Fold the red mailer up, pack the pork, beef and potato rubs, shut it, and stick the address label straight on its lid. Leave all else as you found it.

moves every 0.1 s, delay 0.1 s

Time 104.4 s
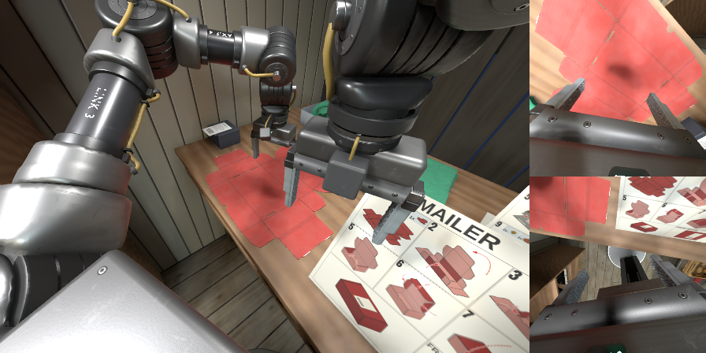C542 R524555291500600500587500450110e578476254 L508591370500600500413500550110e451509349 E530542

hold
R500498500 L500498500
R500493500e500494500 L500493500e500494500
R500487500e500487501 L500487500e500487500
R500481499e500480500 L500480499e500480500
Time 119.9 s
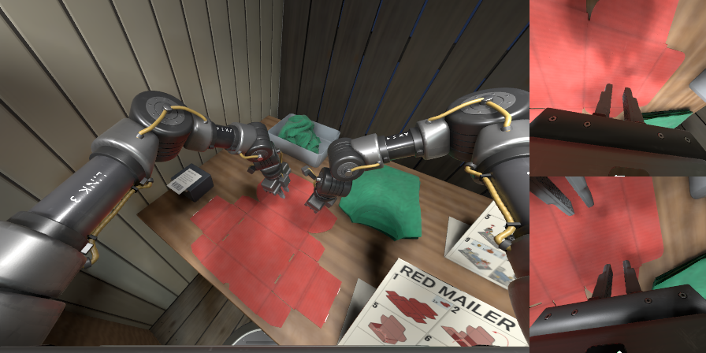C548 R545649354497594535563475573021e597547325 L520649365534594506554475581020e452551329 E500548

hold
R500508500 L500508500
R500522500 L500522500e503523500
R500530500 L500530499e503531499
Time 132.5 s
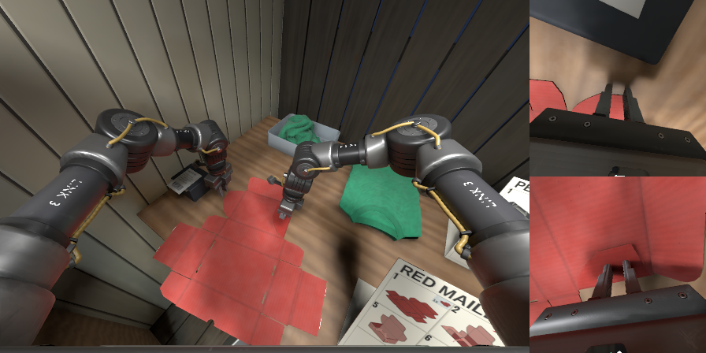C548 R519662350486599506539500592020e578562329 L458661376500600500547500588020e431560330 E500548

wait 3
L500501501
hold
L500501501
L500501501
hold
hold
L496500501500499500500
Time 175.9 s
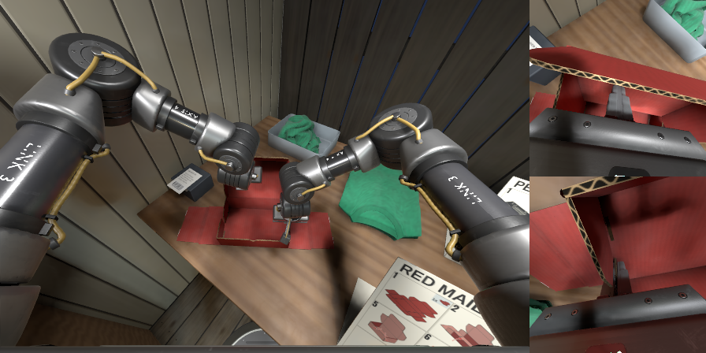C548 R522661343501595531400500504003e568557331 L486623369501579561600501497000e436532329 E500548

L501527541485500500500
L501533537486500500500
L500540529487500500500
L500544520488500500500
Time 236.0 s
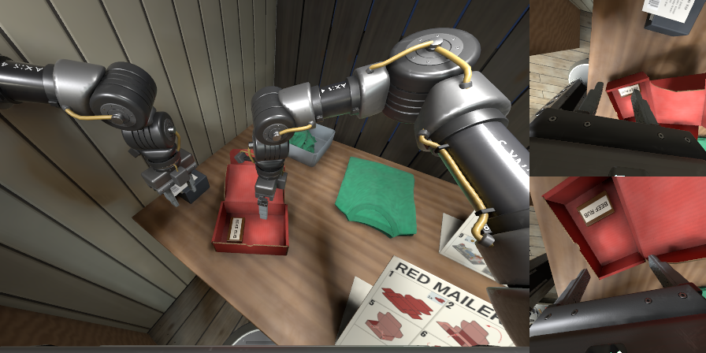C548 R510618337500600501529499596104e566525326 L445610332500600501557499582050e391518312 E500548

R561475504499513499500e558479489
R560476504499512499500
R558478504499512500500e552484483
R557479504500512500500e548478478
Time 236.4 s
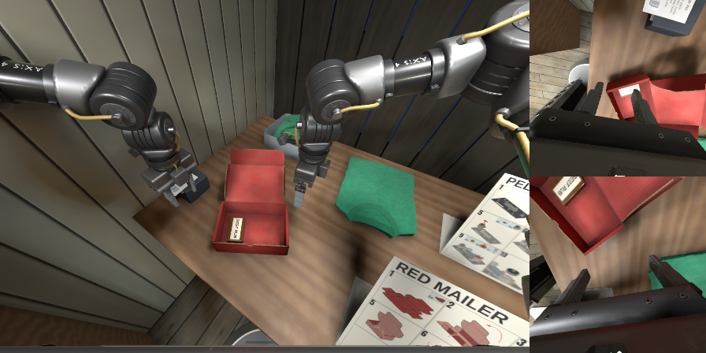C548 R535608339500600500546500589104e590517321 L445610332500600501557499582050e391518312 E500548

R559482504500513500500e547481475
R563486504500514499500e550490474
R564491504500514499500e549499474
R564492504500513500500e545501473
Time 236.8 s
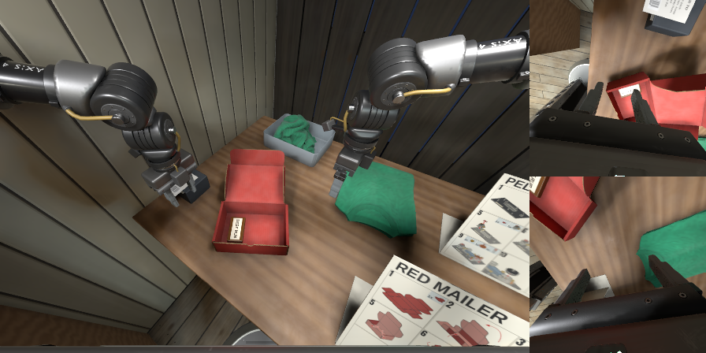C548 R558603340500600500561500579104e606513313 L445610332500600501557499582050e392519312 E500548

R563493505499513500500e541503473
R564492505500514499500e537503472
R565492504500514499500e534503472
R563492504500513499500e529503474
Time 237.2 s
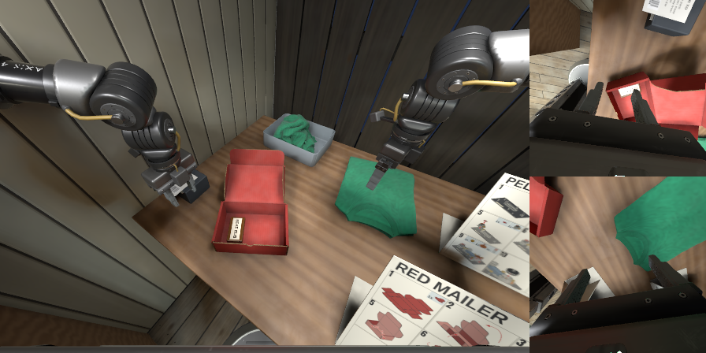C548 R585599342500600500575500566104e623513301 L445609332500600501557499582050e391518312 E500548

R563492504500513499500e524501475
R564492505500514500500e518497477
R562492505500514500500e514496480
R555493505500512499500
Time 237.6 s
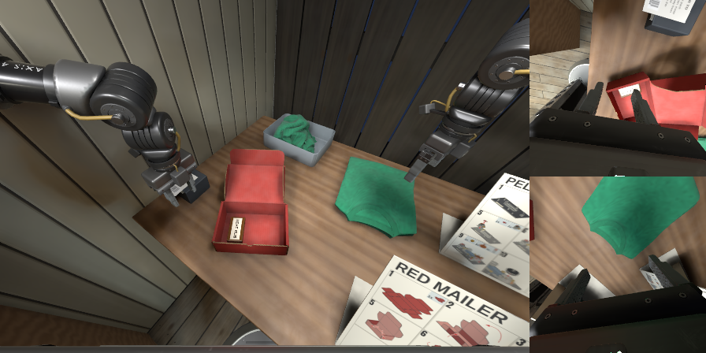C548 R615596344499600500588501548104e636514288 L445610332500600501557499582050e391518312 E500548

R542494503500509499500
R526496503501505499500
R512498502501502499500
R504499501500501499500
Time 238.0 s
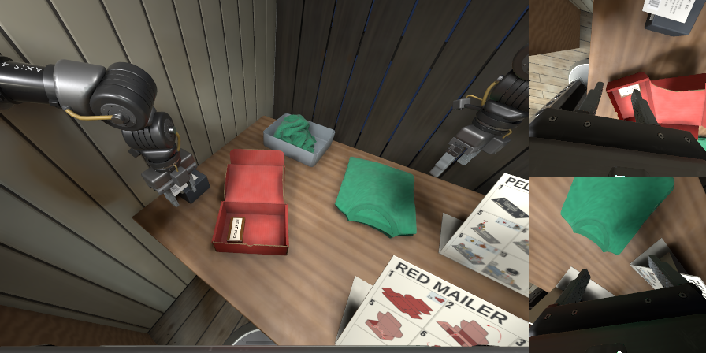C548 R627594345499600500592501540104e638514286 L445610332500600501557499582050e391518312 E500548

hold
hold
hold
hold
hold
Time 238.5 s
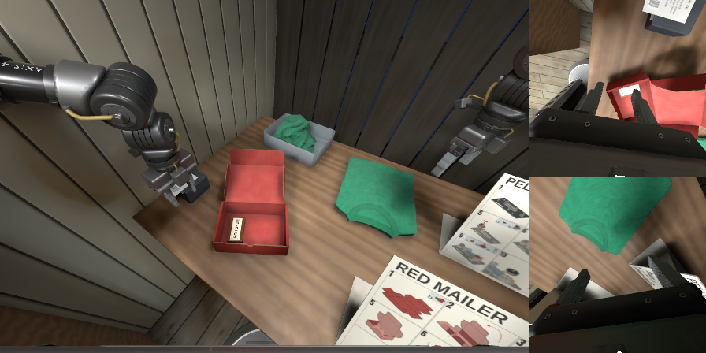C548 R628594345500600500592500539104e638514286 L445610332500600501557499582050e391518312 E500548

R499500501
hold
hold
hold
hold
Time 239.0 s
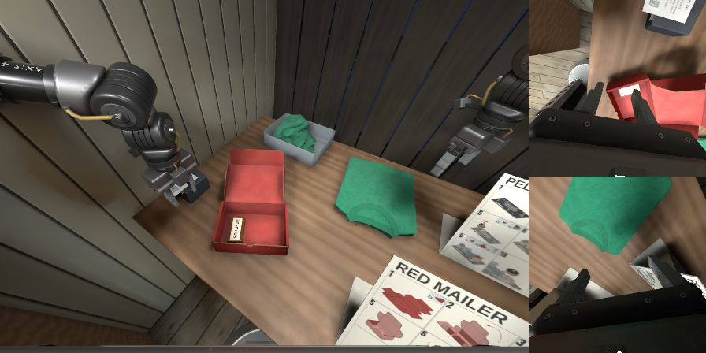C548 R628594346500600500592500539104e638514286 L445610332500600501557499582050e391518312 E500548

B500500498
B500500490
B500500478
R502500499 B500500466
L503499500 B500500456
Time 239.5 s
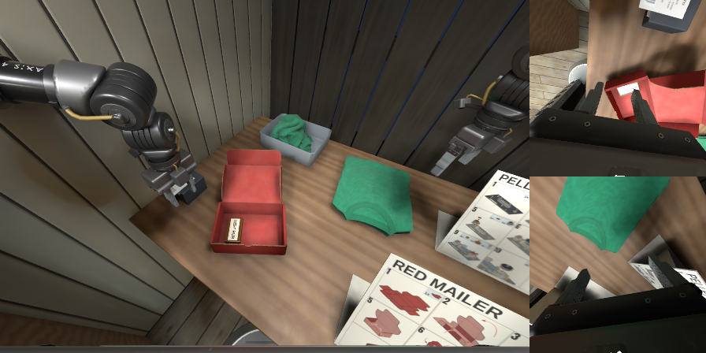C548 R628594346500600500592500539104e638514286 L445610332501600501557499582050e392518312 E500548

B500500447
B500500439
R500500499 B500500431
R500500498 L500500500 B500500427
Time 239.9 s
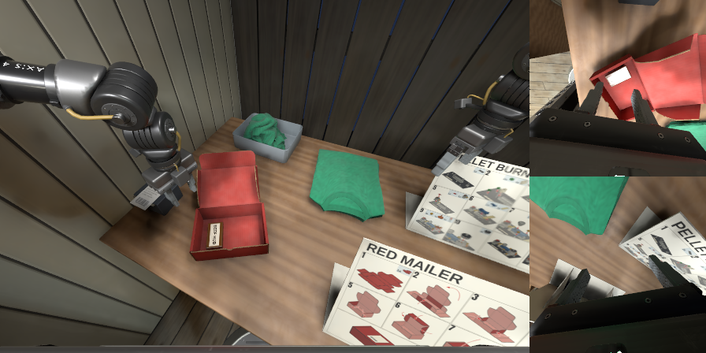C548 R628594345500600500592500539104e640514282 L445610332500600501557499582050e394518315 E500548

B500500423
B500500422
B500500423
R500499499 B500500424
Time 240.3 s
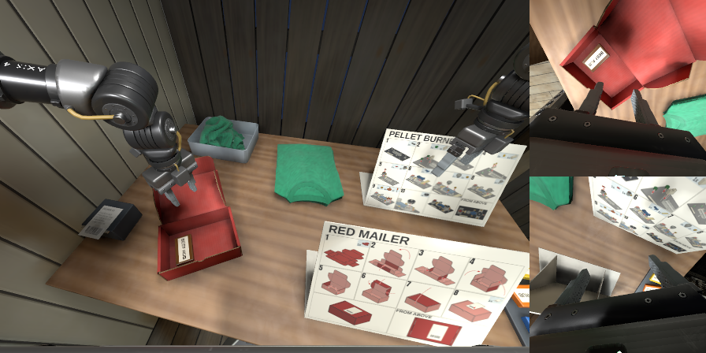C548 R628594345500600500592500539104e638515286 L446610332500600501557499582050e392518312 E500548

B500500427
B500500433
B500500438
R499500501 B500500447
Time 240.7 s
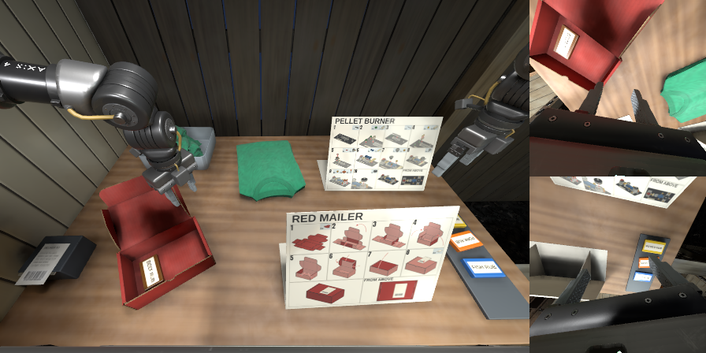C548 R628594345500600500592500539104e638515286 L446610332500600501557499582050e392518312 E500548

B500500457
L499500499 B500500467
L498500499 B500500478
R498499500 B500500490
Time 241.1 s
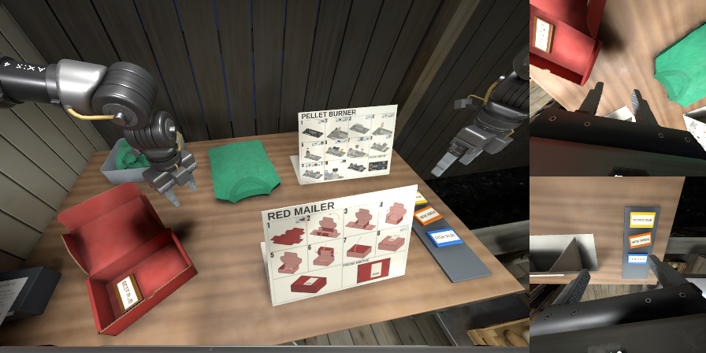C548 R628594345500600500592500539104e638515285 L445610332500600501557499582050e392518313 E500548

R497499501 L498500500
hold
hold
hold
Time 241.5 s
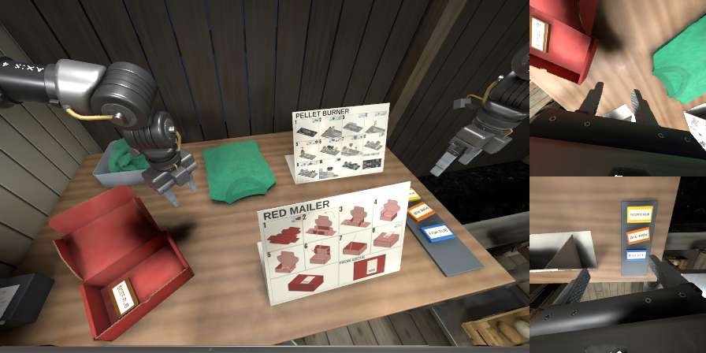C548 R628594346500600500592500539104e638514286 L445610332500600501557499582050e392518312 E500548

hold
R512519503500500500506
R523538506
R530548508
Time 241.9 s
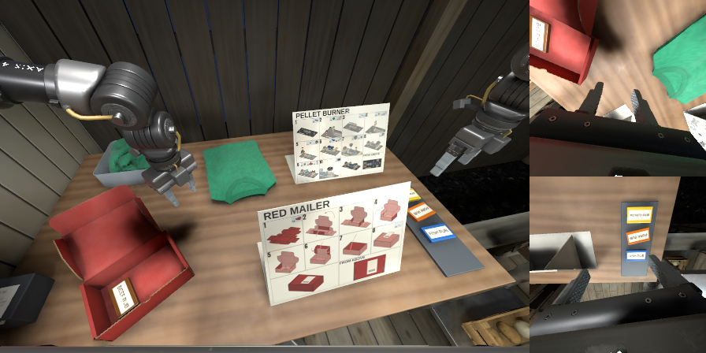C548 R629596346500600500592500539104e638516287 L445610332500600501557499582050e392518312 E500548

R531548509
R530547509e504533509
R528547507501499500500e503536510
R522548506e502538509
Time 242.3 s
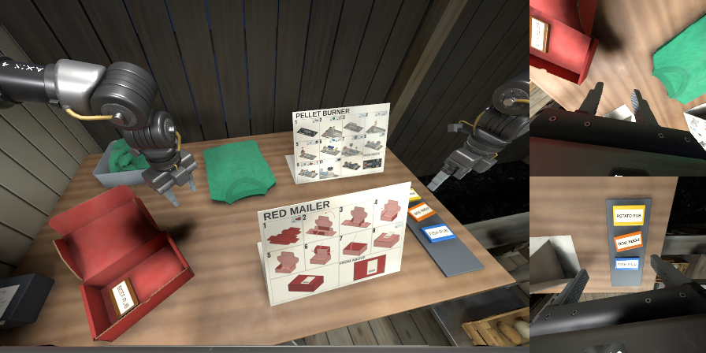C548 R641617349500600499592500539110e639528291 L445610332500600501557499582050e391518312 E500548

R515548504e499538510
R508548502e499537507
R503542501e499531504
R500529500
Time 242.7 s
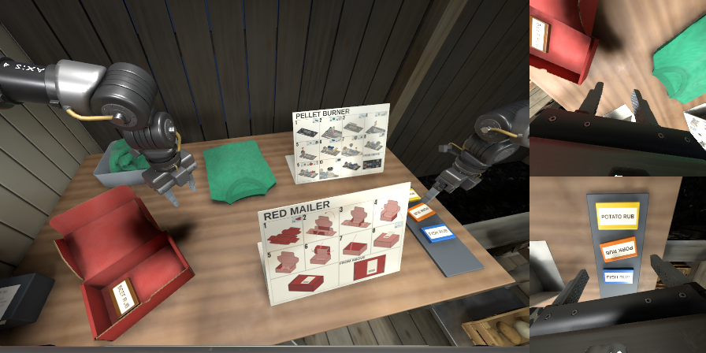C548 R648637351500600500592500540110e639544295 L445610332500600501557499582050e391519312 E500548

R499516500
R499506500
hold
hold
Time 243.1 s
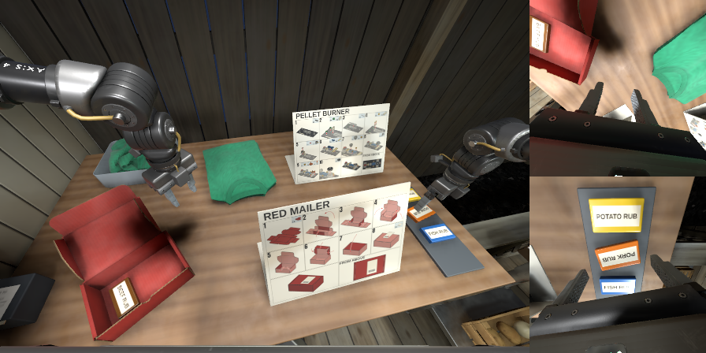C548 R649646351500600500592500540110e639550296 L445610332500600501557499582050e392519312 E500548

hold
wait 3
R500499499
hold
hold
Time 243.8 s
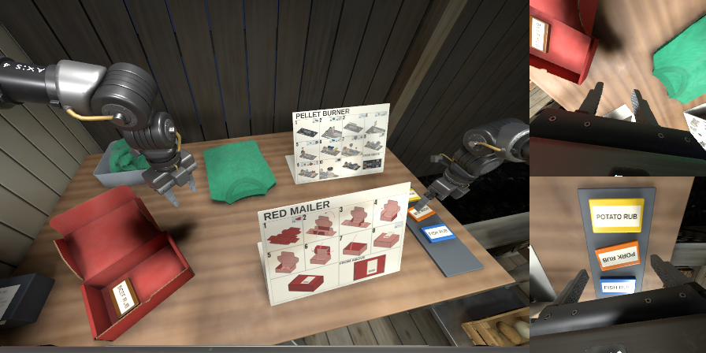C548 R649646351500600500592500540110e639550296 L445610332500600501557499582050e392519312 E500548

hold
R501514499
R501529499
R501535498
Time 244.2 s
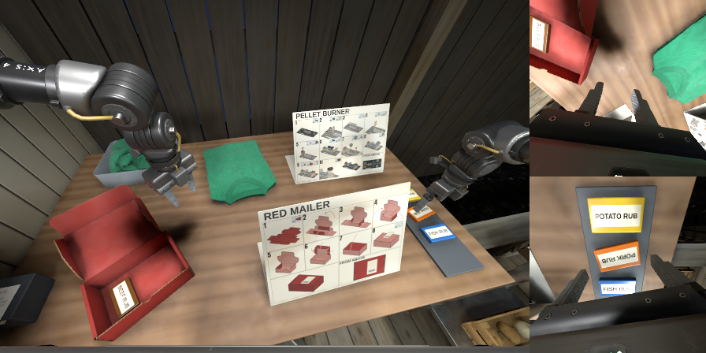C548 R649649351500600500592500540110e639551297 L445610332500600501557499582050e392519312 E500548

R501531500
R501520500
R499509500
R499502499
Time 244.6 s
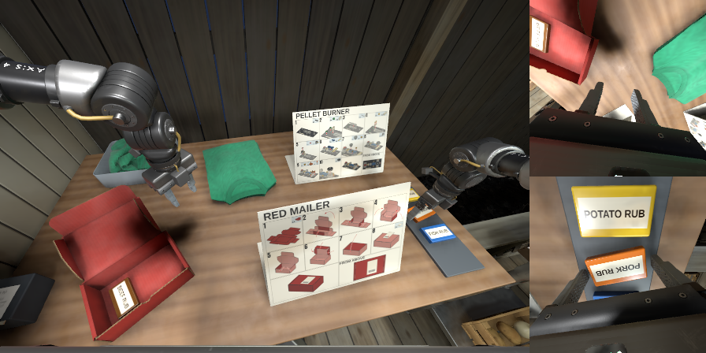C548 R649660351500600500592500540110e636559298 L445610332500600501557499582050e391519312 E500548

hold
hold
hold
R500500500500500500479
hold
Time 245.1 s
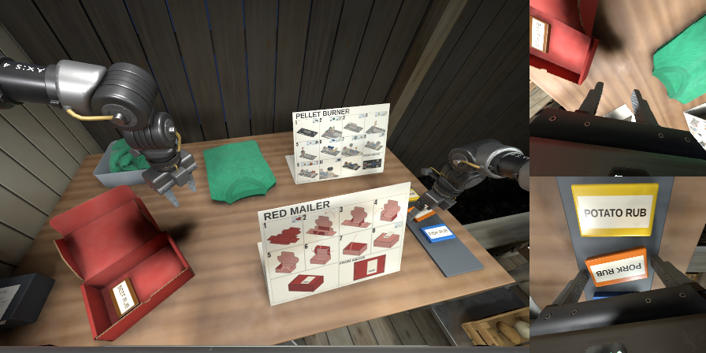C548 R649661351500600500592500540110e636560298 L445610332500600501557499582050e391519312 E500548

hold
hold
R500496500
R500477500500500500492
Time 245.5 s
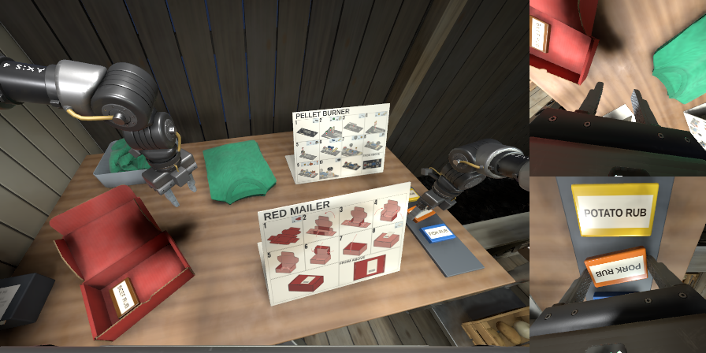C548 R649661351500600500592500540095e636560298 L445610332500600501557499582050e392519312 E500548

R500455500
R499443500e510464491
R498443498e507465491
R491445497e506469490
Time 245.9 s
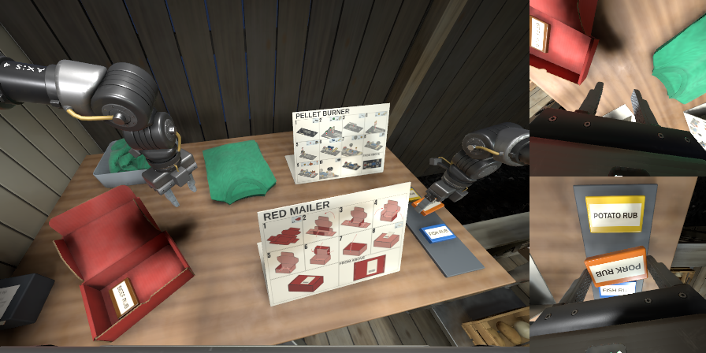C548 R649645351500600501592500540094e639550295 L445610332500600501557499582050e391518312 E500548

R484447496e505472490
R478448494e503471491
R475449492e501468491
R473449492e497465493
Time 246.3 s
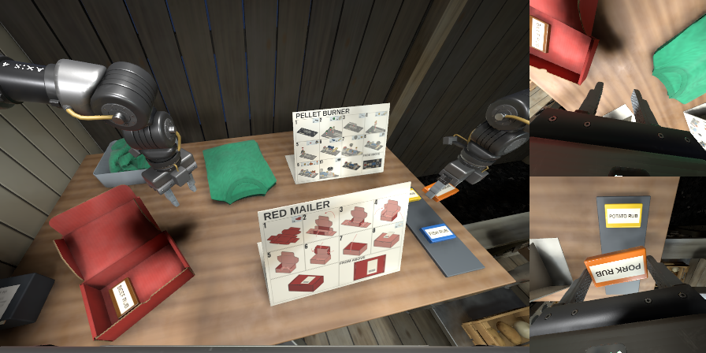C548 R643623349500600501592500540094e642537290 L445610332500600501557499582050e391518312 E500548

R472450493e494463494
R474453493e492464494
R478459494e490467496
R485472496e491475497
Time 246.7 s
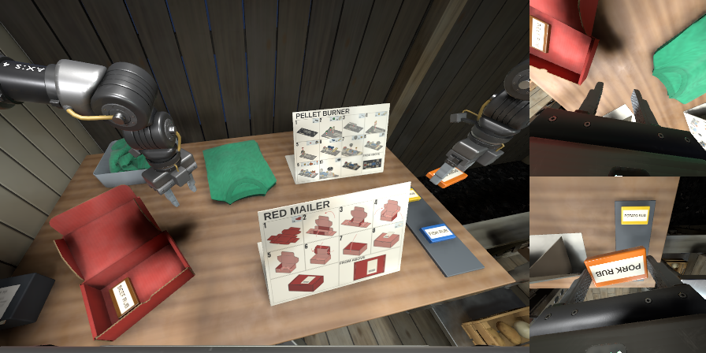C548 R632602347500600501592500540094e641522287 L445610332500600501557499582050e392518312 E500548

R492484498e494485499
R497494499e497493500
hold
hold
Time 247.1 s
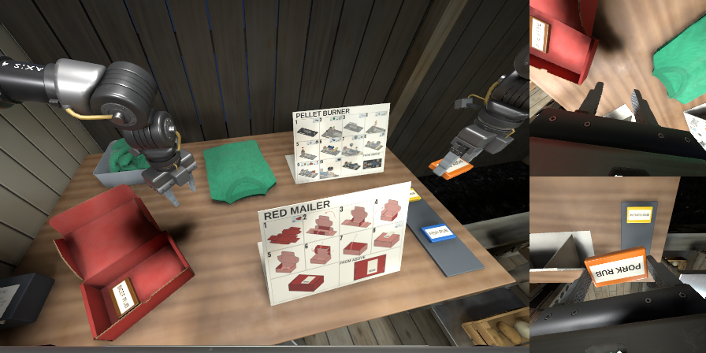C548 R628594345500600500592500540094e638515286 L445609332500600501557499582050e392518312 E500548

hold
hold
B500500502
B500500510
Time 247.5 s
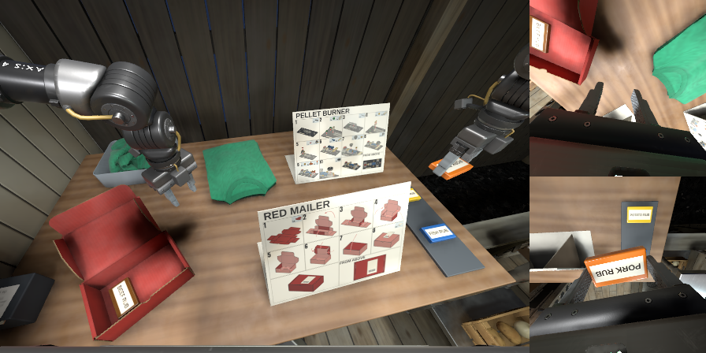C548 R628594345500600500592500540094e638515286 L445610332500600501557499582050e392518312 E500548

B500500522
R498499501 L498500500 B500500534
B500500544
B500500553
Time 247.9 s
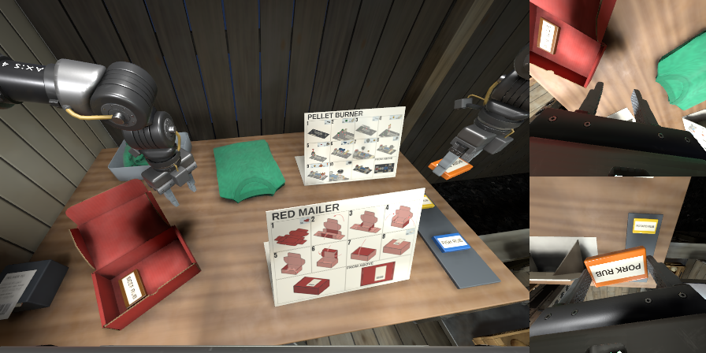C548 R628594346500600500592500540094e638515286 L445609332500600501557499582050e391518312 E500548

R498499500 L498500499 B500500561
R499499500 B500500568
B500500573
R499499500 B500500577
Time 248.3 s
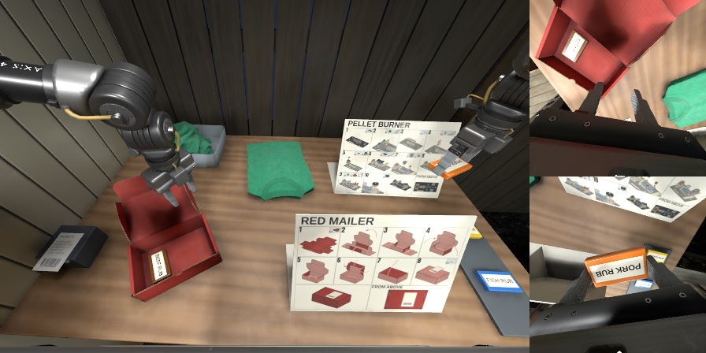C548 R628594346500600500592500540094e638515286 L445609332500600501557499582050e391518312 E500548

B500500578
B500500578
L499500499 B500500577
B500500574
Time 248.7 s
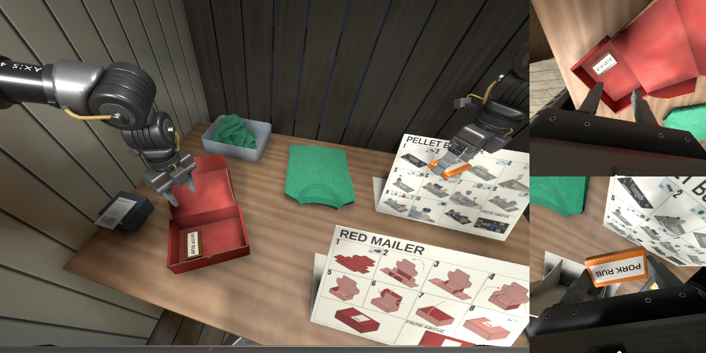C548 R628594346500600500592500540094e640515282 L445610332500600501557499582050e394518315 E500548

B500500568
B500500562
B500500556
R501500499 L501500500 B500500547
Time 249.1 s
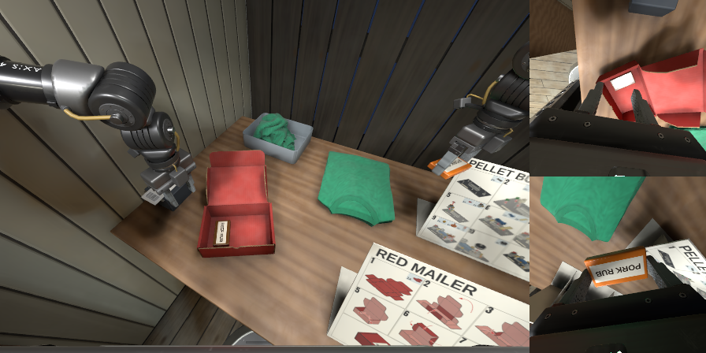C548 R628594346500600500592500540094e639515283 L445610332500600501557499582050e393518314 E500548

B500500536
B500500525
R502500499 L502499500 B500500514
R503500498 L503499500
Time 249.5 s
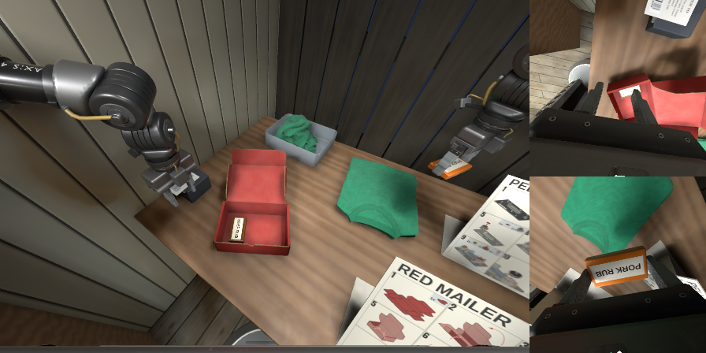C548 R628594346500600500592500540094e639515285 L445610332501600501557499582050e392518312 E500548

hold
R501500499
hold
hold
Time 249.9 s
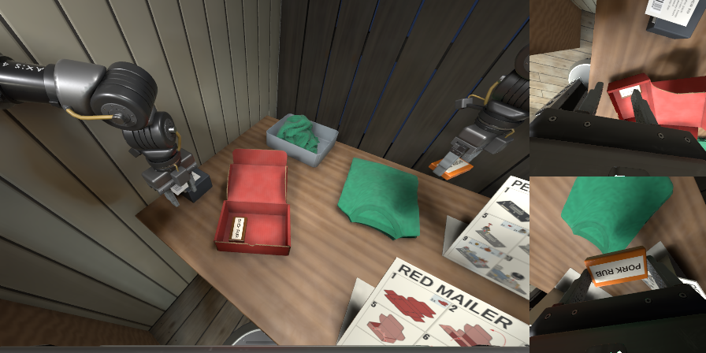C548 R628594345500600500592500540094e638515286 L445609332500600501557499582050e391518312 E500548

R472503498500494500500
R445507495500487500500
R432509494500484500500e486495515
R431508494500484500500e481493519
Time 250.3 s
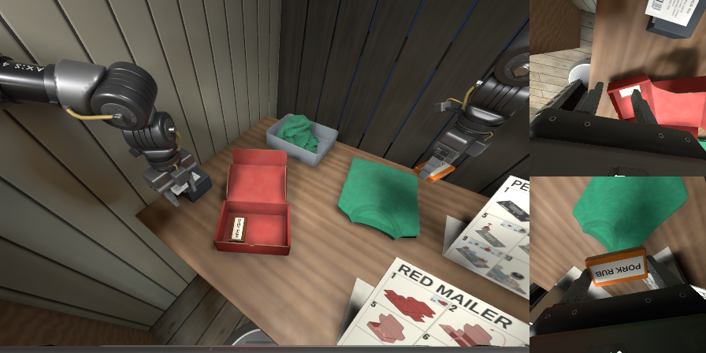C548 R614596344500600500586500550094e636515288 L445609332500600501557499582050e391518312 E500548

R431508494500484500500e476494524
R432508494500484501500e472496527
R435508494499485501500e469496527
R438508494499486501500e466497527
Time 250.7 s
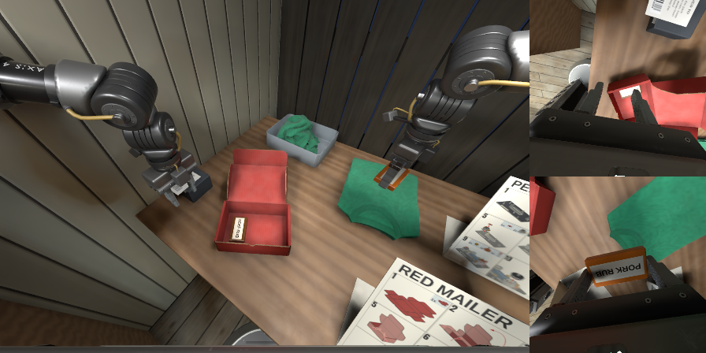C548 R586600342501600500573499568094e627512297 L445610332500600501557499582050e392518312 E500548

R435509494500485501500e460498529
R433509495500484500500e455498530
R434514494500484500500e451502530
R435519494500485501500e450507528
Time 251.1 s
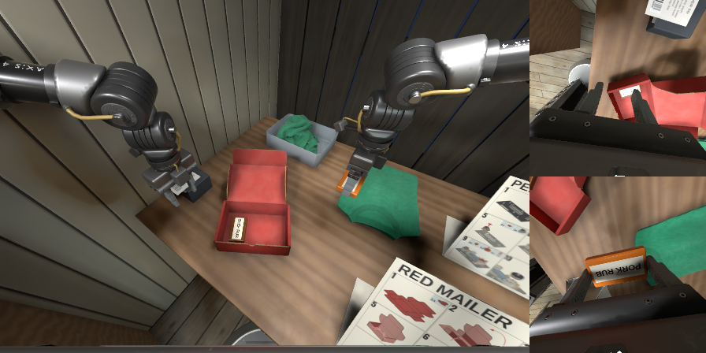C548 R559604340501600500556500583094e610511309 L445610332500600501557499582050e392518312 E500548

R437524495500486501500
R439526496500486500500
R439528495500485500500
R438529494501485501500e441520517
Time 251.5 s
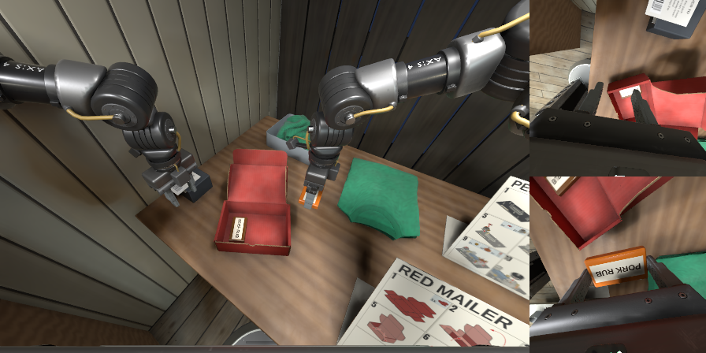C548 R532614337501600500538500593094e588516321 L445610332500600501557499582050e392518312 E500548

R440528494501486501500e443520512
R442526495500487500500e442519507
R443527495500487500500
R445530496500487500500
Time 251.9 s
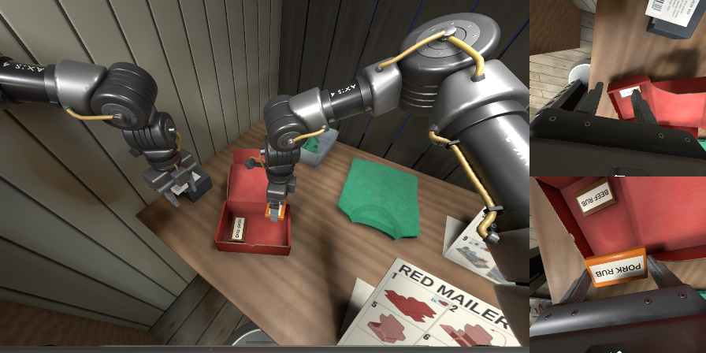C548 R508626335501600499518500598094e563525326 L445610332500600501557499582050e392518312 E500548

R459541497501490501500
R478551499501495501500
R493560500e483545501
R500561501e490548501
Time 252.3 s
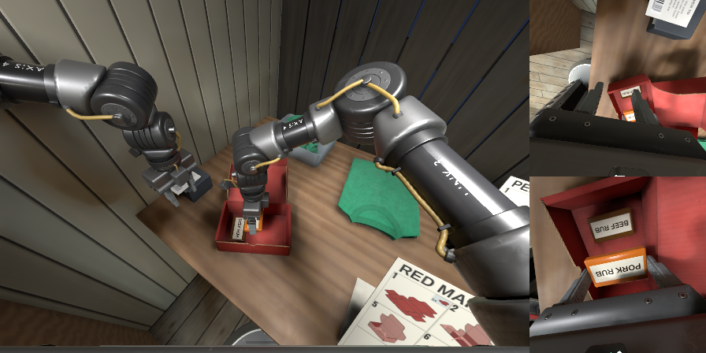C548 R493644334500600500506500600094e545539327 L446610332500600501557499582050e392518312 E500548

R502547501e497542500
R502528500e501528500
R502513500e501513500
R502507500e500506500
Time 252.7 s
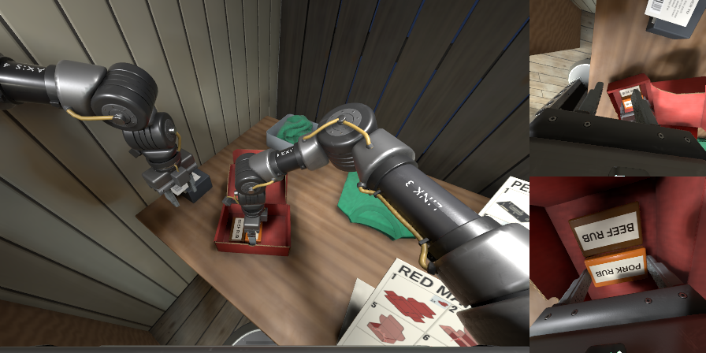C548 R492662333500600500506500600094e542556326 L445610332500600501557499582050e392518312 E500548

R501501501e501502500
hold
hold
R500500500500499500510
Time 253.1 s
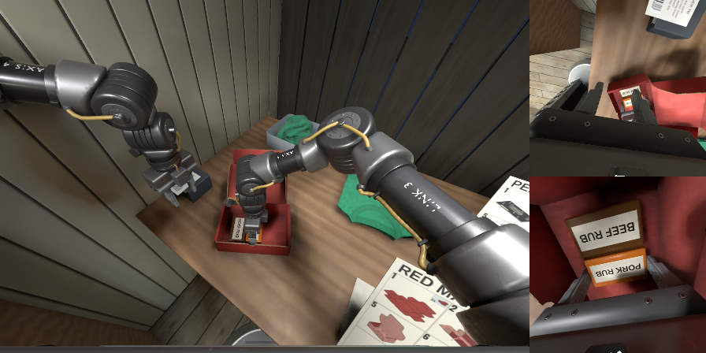C548 R492663334500600500506500600094e542557326 L445610332500600501557499582050e392518312 E500548

hold
hold
hold
R501495500
R501473500
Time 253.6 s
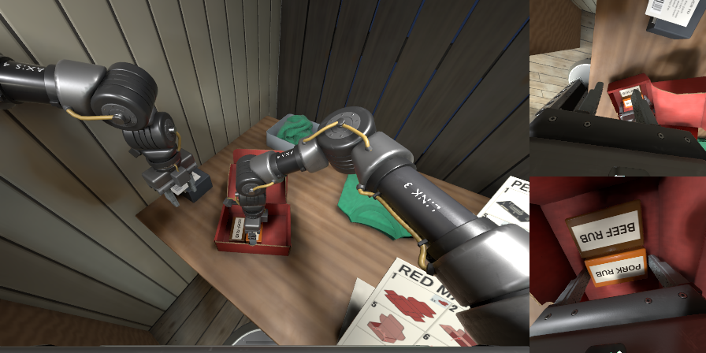C548 R492663334500600500506500600104e542557327 L445610332500600501557499582050e392518312 E500548

R500448500
R501436500e510451501
R505439499500501499500e511454499
R521449500500506499500e525461500
